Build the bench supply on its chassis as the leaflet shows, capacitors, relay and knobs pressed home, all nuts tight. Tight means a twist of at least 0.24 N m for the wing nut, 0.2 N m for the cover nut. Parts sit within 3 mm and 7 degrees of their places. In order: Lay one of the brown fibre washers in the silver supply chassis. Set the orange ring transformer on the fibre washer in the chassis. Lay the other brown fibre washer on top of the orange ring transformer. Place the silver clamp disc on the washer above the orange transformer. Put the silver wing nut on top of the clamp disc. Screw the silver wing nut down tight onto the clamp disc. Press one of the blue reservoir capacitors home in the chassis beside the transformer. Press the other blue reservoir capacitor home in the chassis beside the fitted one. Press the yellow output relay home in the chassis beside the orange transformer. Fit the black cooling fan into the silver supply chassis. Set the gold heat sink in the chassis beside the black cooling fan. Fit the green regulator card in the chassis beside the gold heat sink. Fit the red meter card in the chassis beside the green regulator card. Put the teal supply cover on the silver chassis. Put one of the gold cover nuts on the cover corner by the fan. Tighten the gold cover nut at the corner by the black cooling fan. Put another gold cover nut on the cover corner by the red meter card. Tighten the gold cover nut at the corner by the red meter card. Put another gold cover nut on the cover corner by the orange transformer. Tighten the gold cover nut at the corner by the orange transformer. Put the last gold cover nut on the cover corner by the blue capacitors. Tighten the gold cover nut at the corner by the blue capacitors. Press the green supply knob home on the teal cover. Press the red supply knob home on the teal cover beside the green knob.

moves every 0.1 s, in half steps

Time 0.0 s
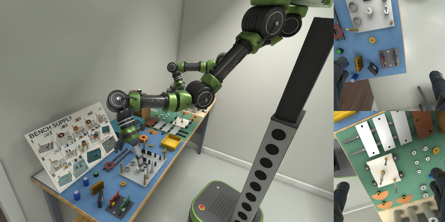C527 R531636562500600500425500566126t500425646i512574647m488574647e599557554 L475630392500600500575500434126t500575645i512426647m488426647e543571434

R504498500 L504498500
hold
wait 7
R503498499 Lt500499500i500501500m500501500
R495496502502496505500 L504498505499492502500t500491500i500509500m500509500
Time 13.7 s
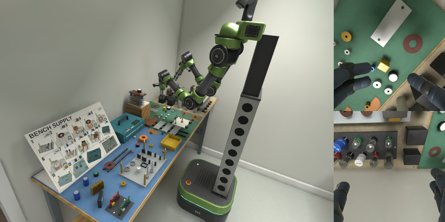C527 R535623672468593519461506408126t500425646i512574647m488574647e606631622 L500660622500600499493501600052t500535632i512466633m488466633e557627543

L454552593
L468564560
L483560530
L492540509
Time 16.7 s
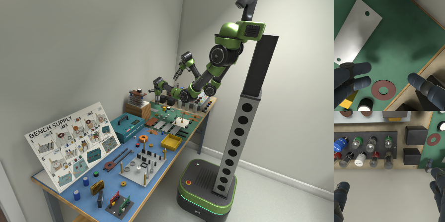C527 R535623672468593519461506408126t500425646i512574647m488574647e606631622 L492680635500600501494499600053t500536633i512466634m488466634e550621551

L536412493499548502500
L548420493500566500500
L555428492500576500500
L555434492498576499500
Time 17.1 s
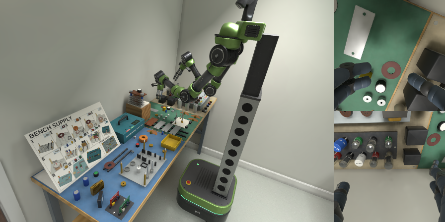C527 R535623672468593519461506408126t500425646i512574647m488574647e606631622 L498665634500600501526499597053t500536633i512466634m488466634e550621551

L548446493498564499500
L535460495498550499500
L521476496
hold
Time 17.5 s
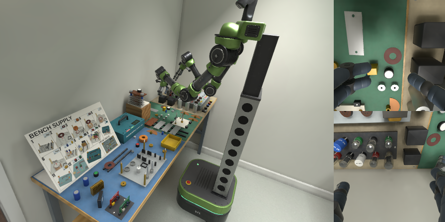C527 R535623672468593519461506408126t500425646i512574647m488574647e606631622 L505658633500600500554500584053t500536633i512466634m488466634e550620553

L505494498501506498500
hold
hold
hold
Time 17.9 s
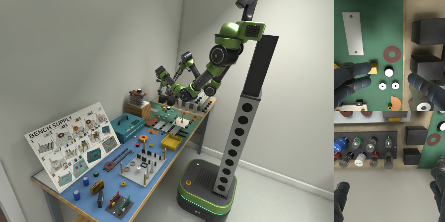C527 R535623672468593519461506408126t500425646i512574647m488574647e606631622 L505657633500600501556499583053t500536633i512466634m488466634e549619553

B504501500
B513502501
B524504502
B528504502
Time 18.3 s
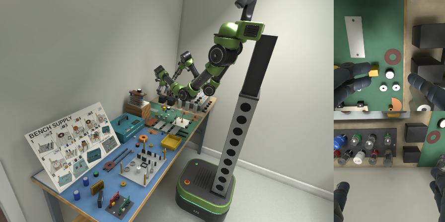C527 R532623673467592519462506408126t500425646i512574647m488574647e601631623 L501656634500600501556499583053t500536633i512466634m488466634e545619554

B522503502
hold
hold
hold
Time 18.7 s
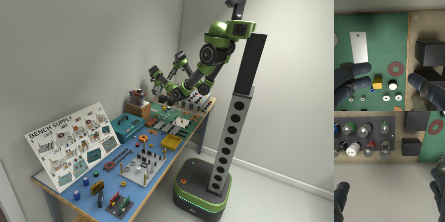C527 R523624675468593519462506408126t500425646i512574647m488574647e595631625 L493658636501600500555499583053t500536633i512466634m488466634e539620556

hold
hold
hold
hold
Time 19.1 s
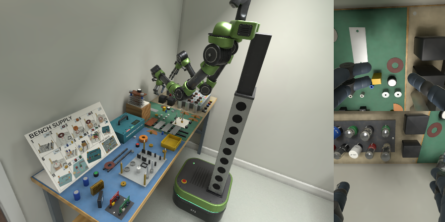C527 R526623674467593519462506408126t500425646i512574647m488574647e595631625 L496657635500600501556499583053t500536633i512466634m488466634e539619556

hold
hold
hold
hold
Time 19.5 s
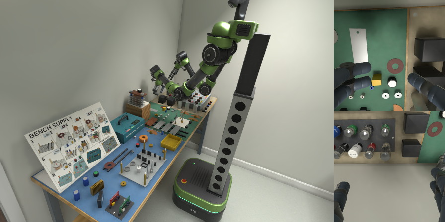C527 R525623674468593519462506408126t500425646i512574647m488574647e595631625 L495657635500600501556499583053t500536633i512466634m488466634e540620556

hold
hold
L505504498500508500500
L514512496500518500500
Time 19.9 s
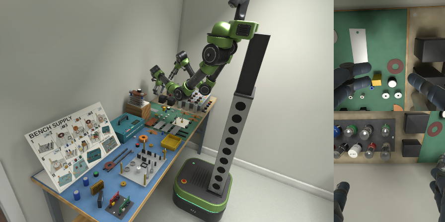C527 R525623675468593519462506408126t500425646i512574647m488574647e595631625 L495657635501600500556499583053t500536633i512466634m488466634e539619556

L526522494500532500500
L535532495500546500500
L541540496500558500500
L546546496500564500500
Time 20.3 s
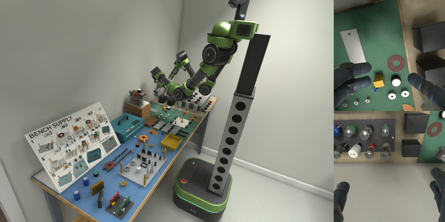C527 R525623675468593519462506408126t500425646i512574647m488574647e595631625 L498661635500600500570500572053t500536633i512466634m488466634e540620556

L544546495500564500500
L542542494500558500500
L535534495500548500500
L526524494500536500500
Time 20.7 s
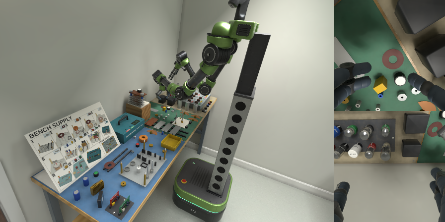C527 R525623675468593519462506408126t500425646i512574647m488574647e595631625 L506669634500600500591500541053t500536633i512466634m488466634e542619558

L515514497
hold
hold
hold
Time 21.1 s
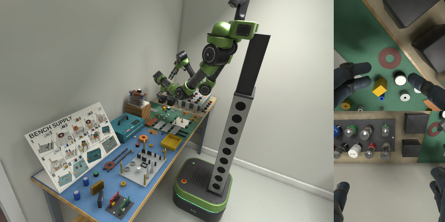C527 R525623675468593519462506408126t500425646i512574647m488574647e595631625 L508671634500600500595500532053t500536633i512466634m488466634e542619559

hold
hold
L500498496
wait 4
L501516498
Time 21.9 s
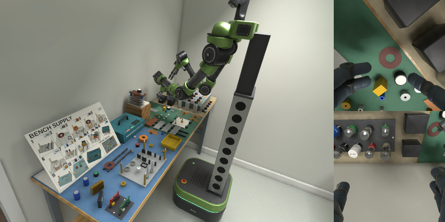C527 R525623675468593519462506408126t500425646i512574647m488574647e595631625 L508671634500600500595500533053t500536633i512466634m488466634e542619558

L503536499
L503560499
L503574499502502501500
L502572501
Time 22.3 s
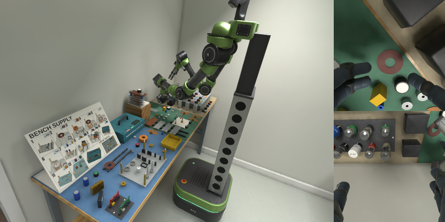C527 R525623675468593519462506408126t500425646i512574647m488574647e595631625 L508679634500600500595500532053t500536633i512466634m488466634e542619558

L503564499
L501548498
L501536498499500502500
L501520498
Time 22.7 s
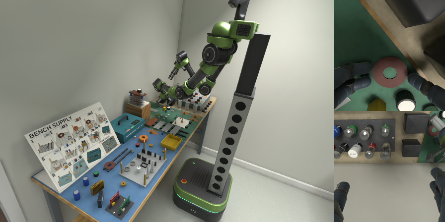C527 R525623675468593519462506408126t500425646i512574647m488574647e595631625 L508687634500600500595500532053t500536633i512466634m488466634e542618559

hold
hold
hold
Lt500496498i500504497m500504497
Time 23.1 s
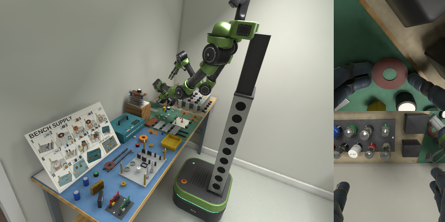C527 R525623674468593519462506408126t500425646i512574647m488574647e595631625 L508688634500600500595500532052t500535632i512466634m488466634e541618560

Lt500495498i500505497m500505497
hold
Lt500495499i500503499m500503499
Lt500495500i500505500m500505500
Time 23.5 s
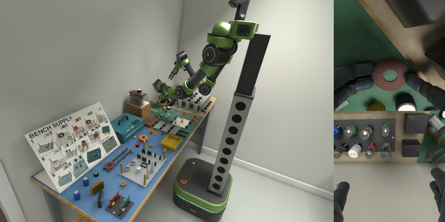C527 R525623675468593519462506408126t500425646i512574647m488574647e595631625 L508689634500600500595500532042t500530629i512471631m488471631e541618560

Lt500495500i500505500m500505500
Lt500495500i500505500m500501500
Lt500499499i500501499m500501499
Lt500496498i500503498m500503498
hold
Li500503499m500503499
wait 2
L502494497
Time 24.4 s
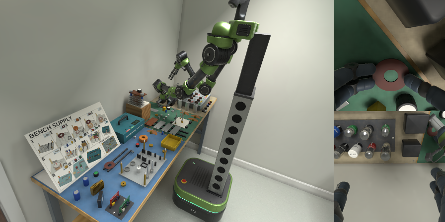C527 R525623675468593519462506408126t500425646i512574647m488574647e595631625 L508689634500600500595500532040t500529629i512473631m488472631e541618560

L502486497
L501476498
L501466498
L501448498
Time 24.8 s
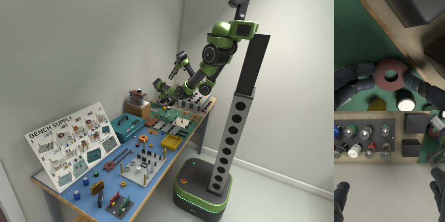C527 R525623675468593519462506408126t500425646i512574647m488574647e595631625 L508686634499600500595501532039t500529629i512473631m488472631e542619559

L502432492500498500500
L500430463500486500500
L497440427500472500500
L496458394500460500500
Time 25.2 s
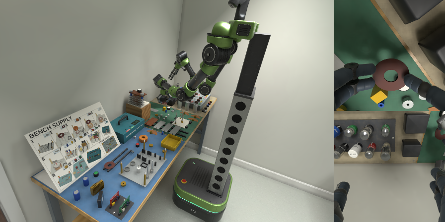C527 R525623675468593519462506408126t500425646i512574647m488574647e595631625 L507676630499600500593501537039t500529629i512473631m488472631e544622554

L495470375501454498500
L496480369501450498500
L495482366500450500500
L497484367498450499500
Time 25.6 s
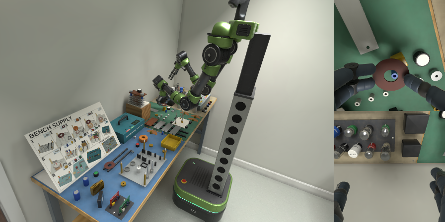C527 R525623674468593519462506408126t500425646i512574647m488574647e595631625 L506672613500600501582500558039t500529629i512473631m488472631e552630538

L496484369498450499500
L496484369498450499500
L496484369500450500500
L496484369500450500500
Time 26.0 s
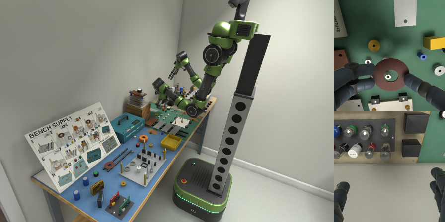C527 R525623675468593519462506408126t500425646i512574647m488574647e595631625 L505670589500600501560499580039t500529629i512473631m488472631e562634524

L496484369500450500500
L496486369497448501500
L496486369497448501500
L496484369497450501500
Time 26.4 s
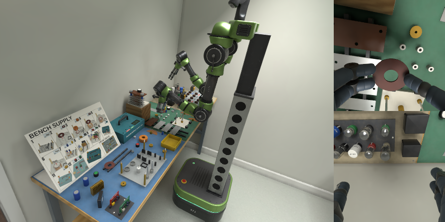C527 R525623674468593519462506408126t500425646i512574647m488574647e595631625 L504667571500600501538499592039t500529629i512473631m488472631e573636516

L496484369498450499500
L496484369498450499500
L496484369498450499500
L496484369497450501500
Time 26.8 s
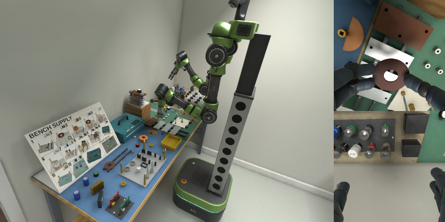C527 R525623674468593519462506408126t500425646i512574647m488574647e595631625 L503665547501600501507499600039t500529629i512473631m488472631e582635514

L495484371497450501500
L496484374497452501500
L496486381497454501500
L496488401497462501500
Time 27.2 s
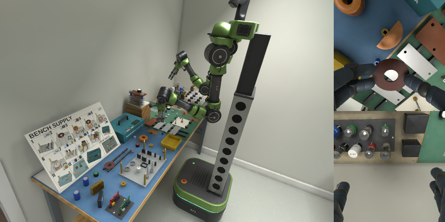C527 R525623674468593519462506408126t500425646i512574647m488574647e595631625 L502662527500600501480499598039t500529629i512473631m488472631e586635517

L497492427498472499500
L499496458498484499500
L498498478
hold
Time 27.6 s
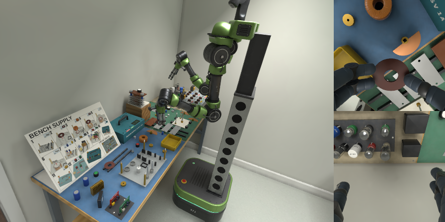C527 R525623674468593519462506408126t500425646i512574647m488574647e595631625 L501661517501600500468500595039t500529629i512473631m488472631e586635518

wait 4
L502498501
hold
Li500504498m500502500
hold
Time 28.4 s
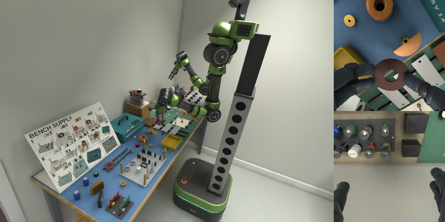C527 R525623674468593519462506408126t500425646i512574647m488574647e595631625 L501661517501600500468500595039t500529629i512473631m488472631e586635518

hold
B499502500
B498509500
L503500499 B496519499
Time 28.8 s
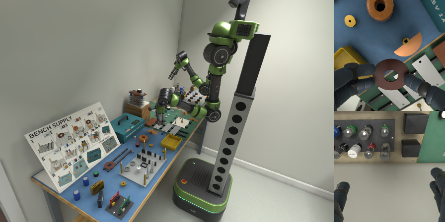C527 R525623674468593519462506408126t500425646i512574647m488574647e595631623 L501661517501600500468500595039t500529629i512473630m488473631e585635517

B494530499
L499502493502500501500 B492540499
B490549499
B488555499
